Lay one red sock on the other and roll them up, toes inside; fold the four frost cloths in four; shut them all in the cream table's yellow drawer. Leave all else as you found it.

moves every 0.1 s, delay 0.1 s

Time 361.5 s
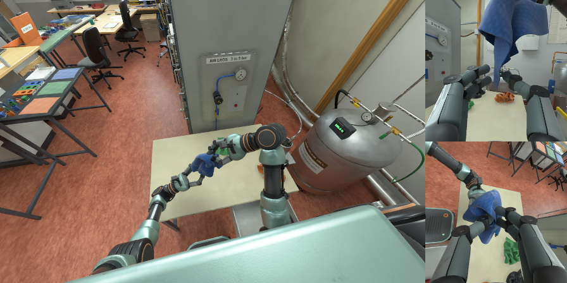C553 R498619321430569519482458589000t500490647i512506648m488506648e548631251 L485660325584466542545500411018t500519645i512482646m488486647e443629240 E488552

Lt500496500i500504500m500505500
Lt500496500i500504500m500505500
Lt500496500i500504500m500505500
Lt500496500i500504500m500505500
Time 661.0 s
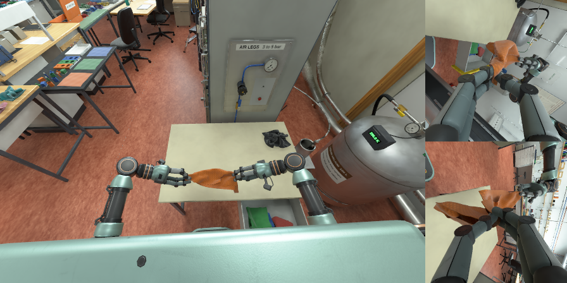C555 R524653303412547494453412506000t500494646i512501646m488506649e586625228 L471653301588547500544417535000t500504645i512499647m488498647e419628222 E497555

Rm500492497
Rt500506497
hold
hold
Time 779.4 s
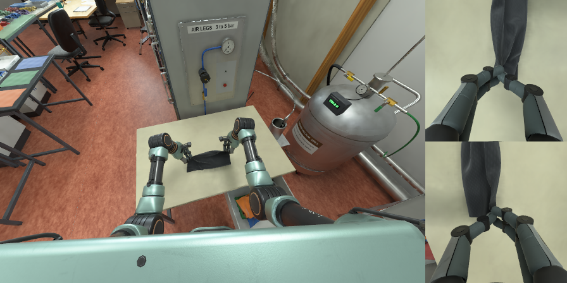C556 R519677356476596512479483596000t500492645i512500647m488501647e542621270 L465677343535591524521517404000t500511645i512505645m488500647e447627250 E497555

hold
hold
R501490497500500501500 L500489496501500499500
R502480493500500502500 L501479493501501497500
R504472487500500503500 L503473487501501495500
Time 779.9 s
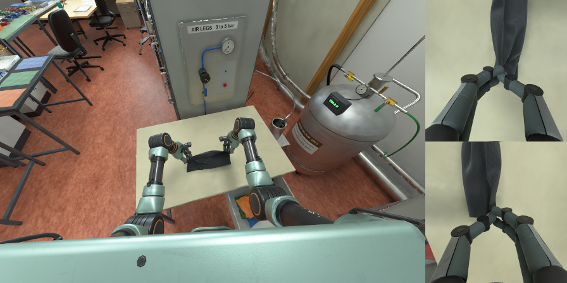C556 R519676355476596512479483596000t500492645i512500647m488501647e542621269 L465676343536590524521517404000t500511645i512505645m488500647e447627249 E497555

R506470481499500504500 L504470481501501493500
R507471476499499504500t500512494i500490495m500491495 L506472474501501492500
R509475471499499504500t500515493i500488494m500489494 L508475469502502492500t500489495i500505497m500510495
R509482468499499503500t500517491i500486492m500487493 L509483466501502493500t500486493i500506496m500512494
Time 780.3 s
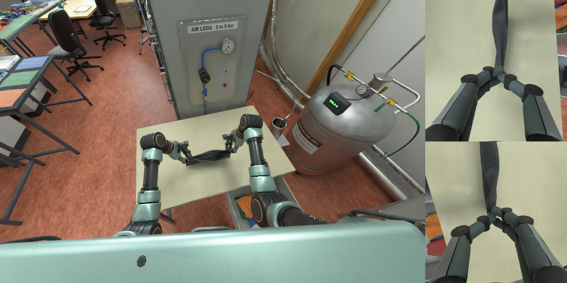C555 R521664349471595511480483596000t500492645i512500647m488501647e543623264 L467664336544586525521517404000t500511645i512505645m488500647e446629243 E497555

R510489465498499502500t500519490i500485492m500485492 L510489463500501493500t500484492i500508495m500514493
R510494465497500501500t500521488i500483490m500483490 L510494463499501493500t500482490i500509494m500515491
R511496464497500501500t500520489i500484491m500484491 L510497462499501493500t500487494i500505497m500511494
R511497463t500514493i500489494m500489494 L510498461499501494500t500490496i500503499m500509496
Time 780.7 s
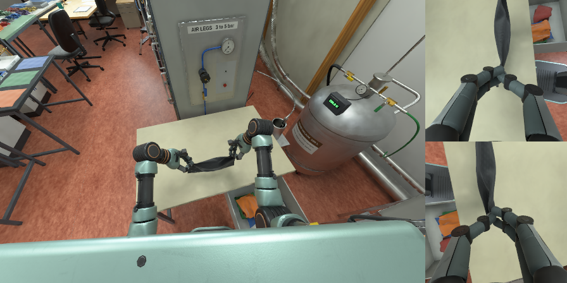C555 R524659336468594509479484596000t500492645i512500647m488501647e546627255 L471659322552581525521516404000t500511645i512506644m488500646e447630231 E497555

R510499462498500500500t500511495i500491496m500492496 L511499461500501494500
R510500463 L511500461500501493500
R510501463498500499500 L510501461500501493500
R510502464 L510503461500501493500
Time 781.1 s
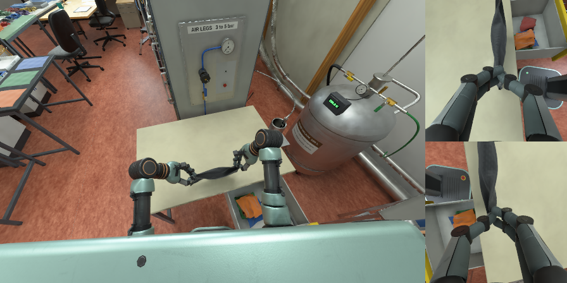C555 R529659321468594507480486597000t500492645i512500647m488501647e549630242 L475659307560577524521514403000t500511645i512505645m488499647e448629215 E497555

R509504465499500499500 L510504463500501494500
R510510466498500498500 L510510464499501495500
R509516468497500497500 L510516466497501496500
R506523477496500497500 L507524476496501498500
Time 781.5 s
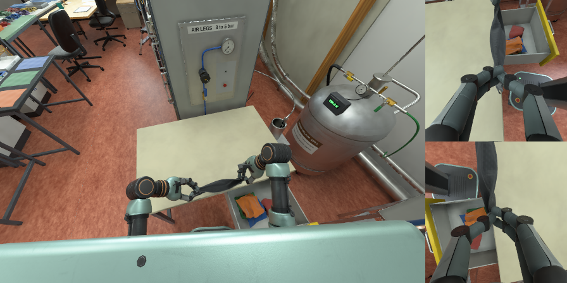C555 R533661307469595505480488597000t500492645i512500647m488501647e552631229 L479661292566571523521512403000t500511645i512505645m488499647e450625200 E497555

R503528487496500498500 L504529487496500500500
R501528496497500498500 L501528495497500500500
R500522499498500498500 L500522498497500500500
R499512499 L499512500t500490495
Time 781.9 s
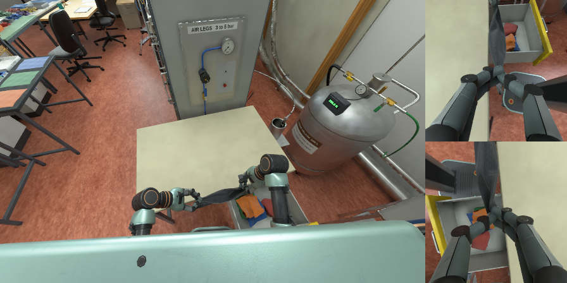C555 R535672301473596500479494598000t500492645i512500647m488501647e553630223 L482672285568571519521506402000t500511645i512505645m488499647e450623195 E497555

R500504499
L500499499
hold
hold
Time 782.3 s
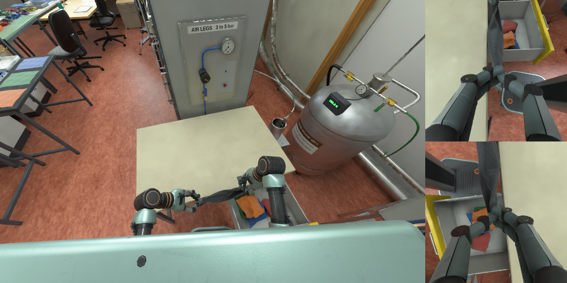C555 R535675300474596499479495598000t500492645i512500647m488501647e552630222 L481675285568572518521505402000t500511645i512505645m488500647e450624196 E497555

hold
hold
hold
hold
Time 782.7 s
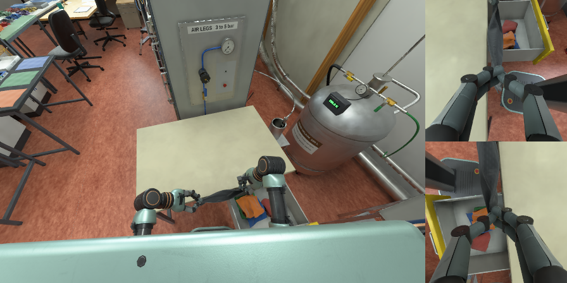C555 R535675300474596499479495598000t500492645i512500647m488501647e552630222 L481675285567572518521505402000t500511645i512505645m488500647e450624196 E497555

hold
hold
hold
hold
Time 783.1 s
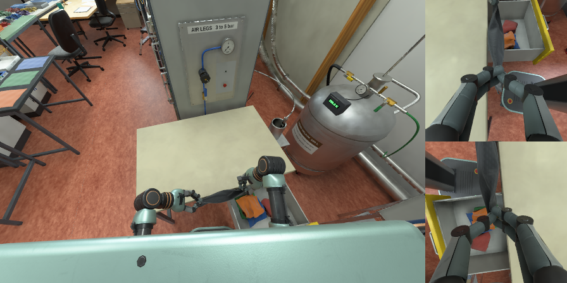C555 R535675300474596499479495598000t500492645i512500647m488501647e552630222 L481675285567572518521505402000t500511645i512505645m488500647e450624196 E497555

hold
hold
hold
hold
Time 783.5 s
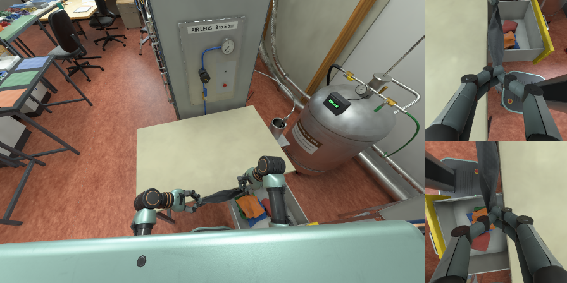C555 R535675300474596499479495598000t500492645i512500647m488501647e552630222 L481675285567572518521505402000t500511645i512505645m488500647e450624196 E497555

R498501506 L498501506500500501500
R496502513 L496502513500500503500
R494504520500500499500 L494504520500500504500
R493506523 L494506523499500504500
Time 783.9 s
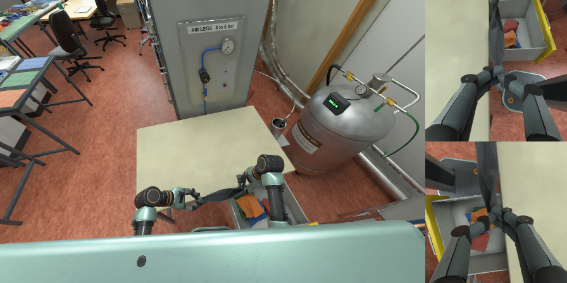C555 R534675303474596500479495598000t500492645i512500647m488501647e551630225 L481676288566573518521505402000t500511645i512505645m488500647e449625199 E497555

R492508524501500499500 L494508524499500505500
R493509524 L493509524499499506500
R494511522 L494510523499499507500
R494512522 L494511522499500507500
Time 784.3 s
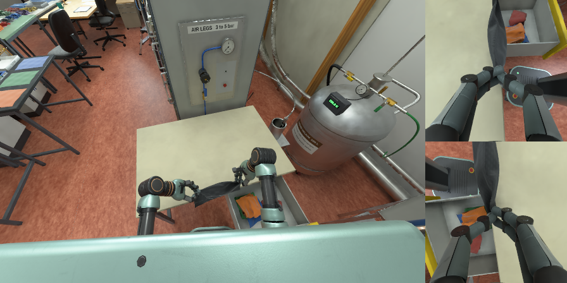C555 R531679312475597500479495598000t500492645i512500647m488501647e548630233 L478679297561577517521505402000t500511645i512505645m488500647e449628208 E497555

R493513522 L495512522499500507500
R493513522 L494513521499499506500
R494513521 L494513522499499506500
R494513521 L494513521499500507500
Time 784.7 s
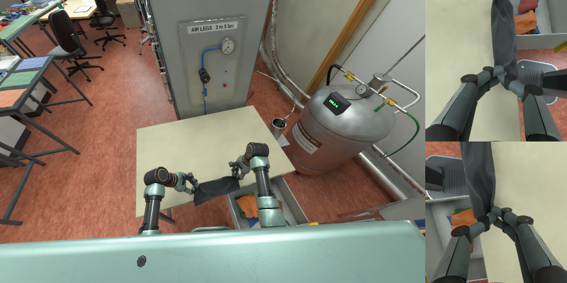C555 R528685322475597500479495598000t500492645i512500647m488501647e547630243 L475685307554583516521505402000t500511645i512505645m488500647e450630218 E497555

R494513522 L494513522499500507500
R493513522 L494513522499499506500
R493512522 L493512523499499506500
R493510523 L493510523499500506500
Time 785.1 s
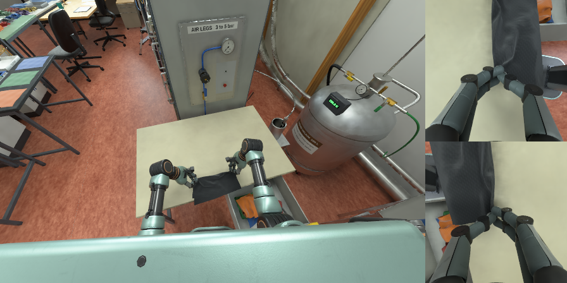C555 R526690331475597500479495598000t500492645i512500647m488501647e547628252 L473690316546588514521505402000t500511645i512505645m488500647e450630228 E497555

R493508524501500499500 L493508524500500505500
R493506524502500499500 L494506524501500505500
R492504525502500499500 L493504525501499505500
R492503525502500498500 L493503525501499505500
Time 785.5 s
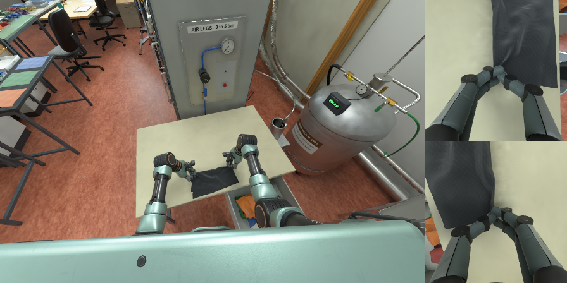C555 R523695341476597501479494598000t500492645i512500647m488501647e546625262 L470695326539591514521506402000t500511645i512505645m488500647e449629238 E497555

R492502525502501498500 L493502525501500505500
R493502524502501498500 L493501525500500505500
R495500520502500498500 L494500520500500504500
R496499513 L496500513500499503500
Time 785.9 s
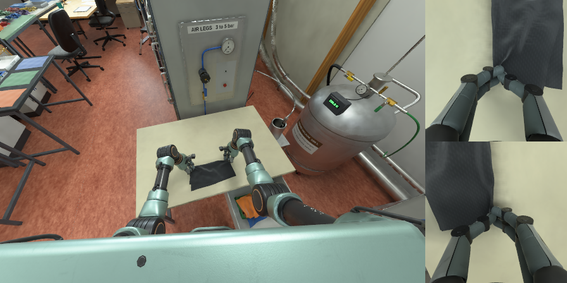C555 R520696352478598503479493598000t500492645i512500647m488501647e544619273 L467696336533593514520508402000t500511645i512505645m488500647e448627249 E497555

R498499506 L498499506
R499499501501500500500 L500498502501500501500
hold
R500499498
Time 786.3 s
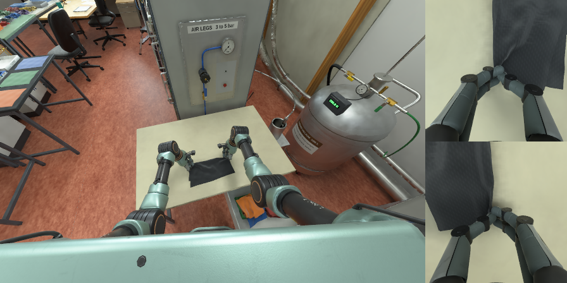C556 R519696355480598504479492597000t500492645i512500647m488501647e543616277 L466696340530594515521509403000t500511645i512505645m488500647e448626253 E497555

hold
hold
hold
L500500498
hold
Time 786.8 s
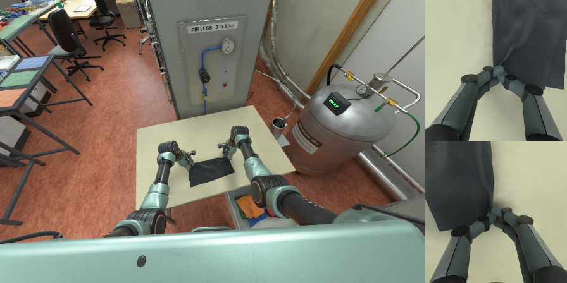C555 R519696355479598504479491597000t500492645i512500647m488501647e543616277 L466696340530594515521509403000t500511645i512505645m488500647e448626253 E497555

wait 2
Rt500508496i500494496m500494497 Lt500492496i500501499m500506497
Rt500498499i500506499m500506500 Lt500501498i500488501m500494499
Rt500486500i500520500m500517500 Lt500512500i500480502m500480500
Rt500483501i500518500m500522500 Lt500515501i500477502m500481500
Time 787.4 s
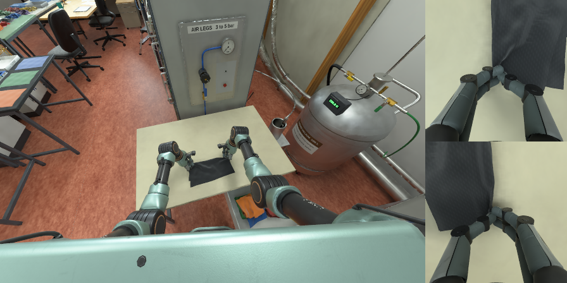C555 R519696355479598504479491597000t500491645i512501646m488502647e543616277 L466696340530594515521509403000t500511645i512503644m488499646e448626253 E497555

Rt500485501i500519500m500520500 Lt500514501i500480501m500480500
Rm500512500 Lt500507500i500486500m500489500
Rt500497500i500507500m500505500 Li500492500
hold
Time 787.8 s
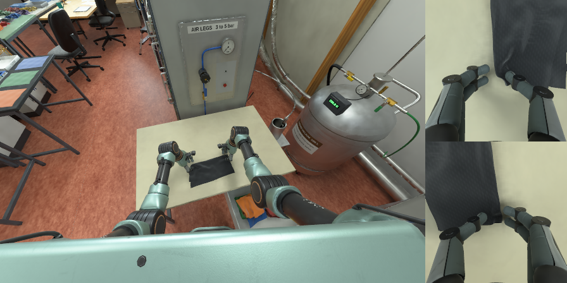C555 R519696355480598504479491597031t500474646i512522646m488524647e543616277 L466696340530594515521509403031t500526645i512479646m488477646e448626253 E497555

hold
L500499498
R501499498 L500498498
R501498498 L500498498
